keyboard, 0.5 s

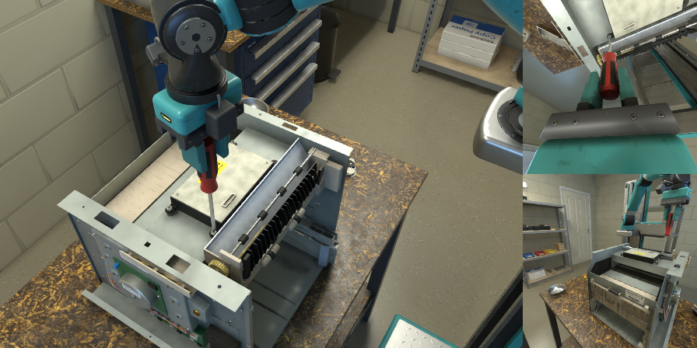R -72 442 449, 0 100 0, 69 0 72, 27. Camera 941, 0 73 68, 100 0 0

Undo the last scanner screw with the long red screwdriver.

> a4 f1 e61 x10
